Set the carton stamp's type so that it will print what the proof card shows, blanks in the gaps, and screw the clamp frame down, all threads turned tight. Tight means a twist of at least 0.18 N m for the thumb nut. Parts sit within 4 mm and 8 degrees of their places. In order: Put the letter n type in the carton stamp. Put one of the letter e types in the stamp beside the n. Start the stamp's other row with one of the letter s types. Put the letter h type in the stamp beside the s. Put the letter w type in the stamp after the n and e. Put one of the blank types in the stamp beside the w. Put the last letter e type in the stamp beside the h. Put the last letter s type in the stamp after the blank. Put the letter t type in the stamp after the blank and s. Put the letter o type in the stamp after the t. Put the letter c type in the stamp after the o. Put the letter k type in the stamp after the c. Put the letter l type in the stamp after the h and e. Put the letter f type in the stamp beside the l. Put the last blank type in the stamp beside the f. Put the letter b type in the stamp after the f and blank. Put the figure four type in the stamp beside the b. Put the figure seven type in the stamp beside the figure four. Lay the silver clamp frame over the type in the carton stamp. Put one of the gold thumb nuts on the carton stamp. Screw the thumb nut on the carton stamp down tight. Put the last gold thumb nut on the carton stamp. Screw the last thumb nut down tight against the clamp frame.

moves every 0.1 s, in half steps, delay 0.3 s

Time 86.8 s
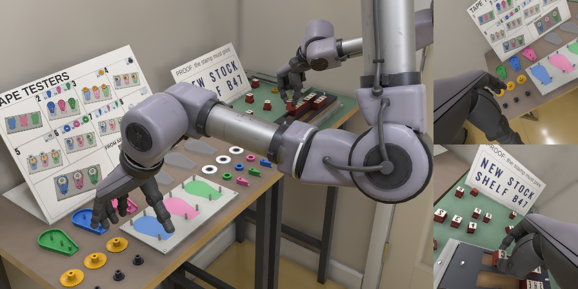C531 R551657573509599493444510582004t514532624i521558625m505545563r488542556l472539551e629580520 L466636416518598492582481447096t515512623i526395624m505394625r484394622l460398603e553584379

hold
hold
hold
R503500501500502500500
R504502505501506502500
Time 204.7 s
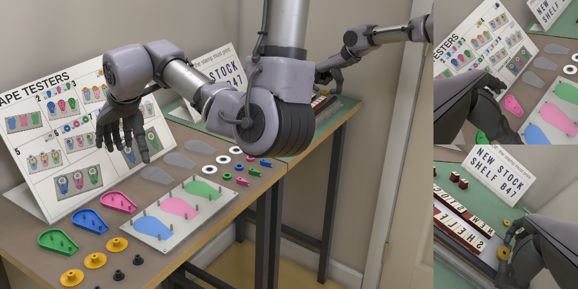C531 R582666604497600501417497556018t515523608i523570610m505543574r489540566l473538560e643583531 L455636473513598486553481418096t515512623i526395624m505394625r484394622l460398603e519584403

Ri500495500
Ri499495500
Rt500497500i499495500
R500500500i500497500
Rt501501499i500498499l500500499
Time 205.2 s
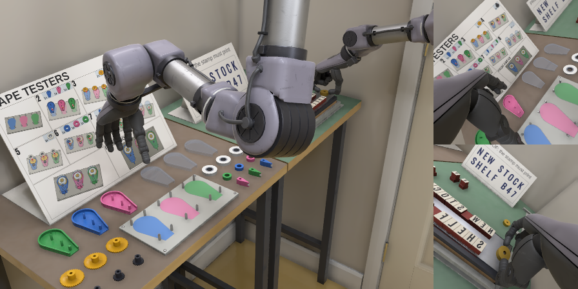C531 R581666604497600501417497556012t515527609i522565610m505543574r489540566l473538560e643583531 L455636473513598486553481418096t515512623i526395624m505394625r484394622l460398603e519584403

R502502499500506500500t501505498i500496497m500500497r500500497l500500498
R504502498498534496500t501506498l500500497
R503502497495564493500t500506499i499494498m500500497r500500497
R501502497494582492500m500500497r500500497l500500498
R501502497492590492500m500500497l500500498
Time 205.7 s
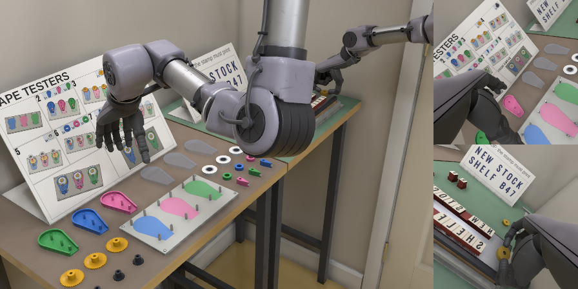C531 R582666605498600500421498561011t516527608i522562609m505543572r489540564l473538558e643583530 L455636473513598486553481418096t515512623i526395624m505394625r484394622l460398603e519584403

R502504495493596494500m500500497r500500497l500500498
R502504495491600495500m500500497r500501497l500500498
R502504495492604497500t502506498m500500497l500501498
R500504494493606499500
R500504494495606498500m500501498r500501498l500501498
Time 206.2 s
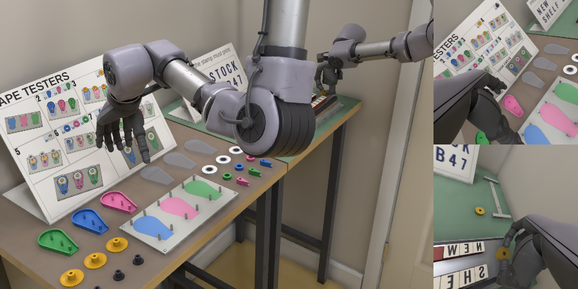C531 R582666604501600493490507599010t514527608i522561610m505543567r489540560l473538555e630589520 L455636473513598486553481418096t515512623i526395624m505394625r484394622l460398603e519584403

R497504493496608500500
R495504493497608499500
R493504494498606496500m500501499r500501499l500501499
R493504494500606496500
R492504497500606494500
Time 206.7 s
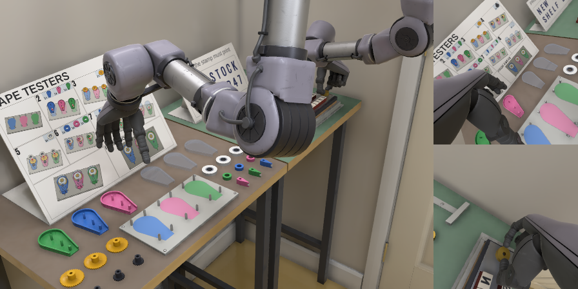C531 R583666603492599492578512562011t514527609i522561609m505544564r488542556l473539552e612592524 L455636473513598486553481418096t515512623i526395624m505394625r484394622l460398603e519584403

R493504499499604492500
R493504499496606491500
R494504500496594491500
R496502500495552493500
hold
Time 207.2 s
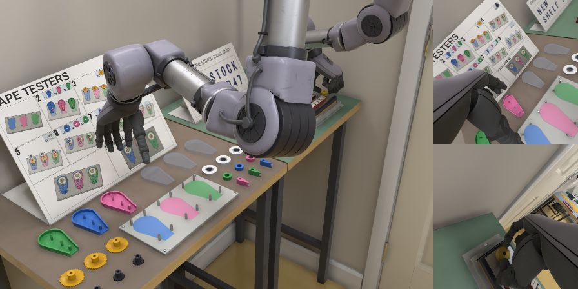C531 R582666602494600502594506467011t514527608i522562610m505545563r488543556l472540551e597590540 L455636473513598486553481418096t515512623i526395624m505394625r484394622l460398603e519584403

hold
R500502500t502504499
R500502500501492502500t501502500i500497499
R503500501502456506500t499500500i500501500
R503500501501416508500t499499500
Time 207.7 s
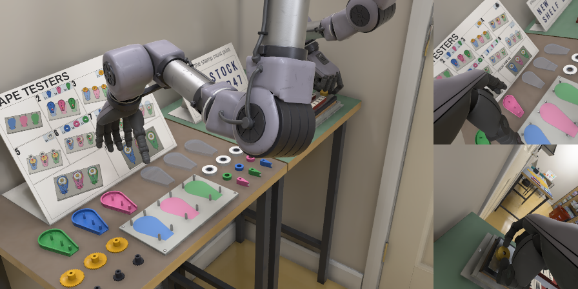C531 R581666602498600501579502438011t515528608i522562610m505545563r488543556l472540551e592586550 L455636473513598486553481418096t515512623i526395624m505394625r484394622l460398603e519584403

R503500501499398509500i500501500
R503500501499394509500t500498500i500501500
R503500503499394509500t500497500i500502500
R503500503500392506500t501495500i501506500m500499502r500499502l500499501
R502500504501396502500t501497500i501506499m500499505r500499505l500499504
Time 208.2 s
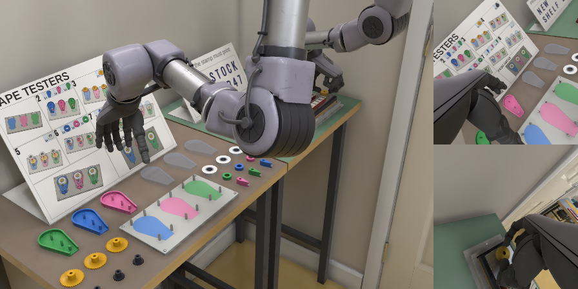C531 R582666602492600498600508495013t514527608i522564610m505545563r488543556l472540551e597590539 L455636473513598486553481418096t515512623i526395624m505394625r484394622l460398603e519584403

R500500504501396502500t501500500m500498507r500497506l501498505
R500500504503394501500t500501501i500501500m500499507r500498506l500498505
R502500504506394500500m500500505r500499505l500499504
R501500502509394501500i500499500m500500503l500500503
R499498503510392502500m500500502r500500502
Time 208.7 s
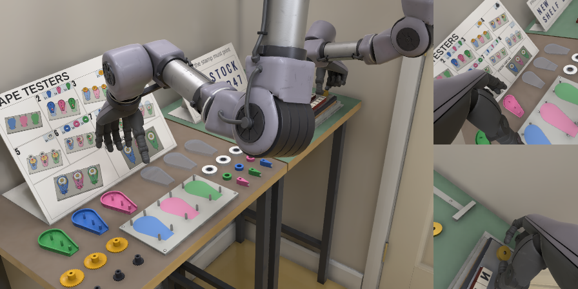C531 R582666603495599489557512581019t515523608i523570610m505543569r489540561l473538555e612592523 L454636473513598486553481418096t515512623i526395624m505394625r484394622l460398603e519584403

R499498503509398505500
R499498503509400507500
R499498503508408510500
R499498503506416510500
R497498503506428508500
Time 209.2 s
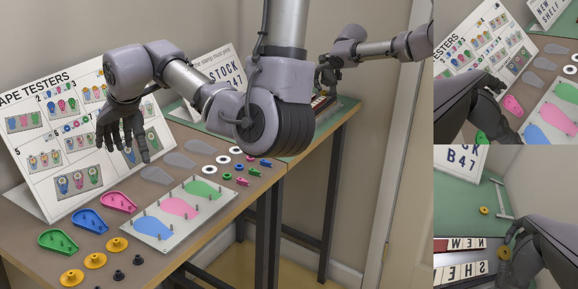C531 R582666604503600496464505593018t515523609i523570610m505543574r489540566l473537559e631589520 L455636473513598486553481418096t515512623i526395624m505394625r484394622l460398603e519584403

R499498503503458507500
R498498501
hold
R500500500500500500500
hold
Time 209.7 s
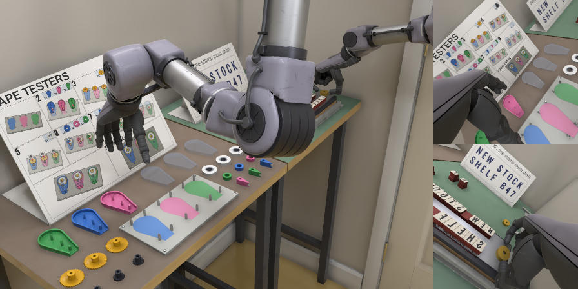C531 R582666604497600501418497557018t515523609i523569610m505543574r489540566l473538559e643583530 L455636473513598486553481418096t515512623i526395624m505394625r484394622l460398603e519584403

R500500500
R498500501498500496500t501502500i500497500
R498502501492500482500t500504500i499495500
R498504501489500474500t500504500i499495500
R496500502493500483500i500495500
Rt500502500i499495500
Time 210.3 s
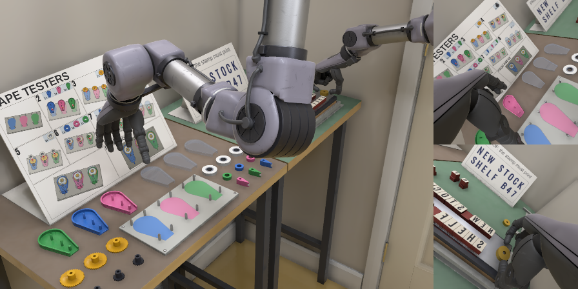C531 R582666604500600500417500556016t515524609i523568610m505543574r489540566l473538559e643583530 L455636473513598486553481418096t515512623i526395624m505394625r484394622l460398603e519584403

Rt500497500i500497500
Rt501504498i500494497m500500499r500500499
Rt502513494i499487492m500500497r500500497l500500498
Rt503521490i499481487
Rm500500497r500500497l500500497
Rt502517493i499483490m500500497r500500497
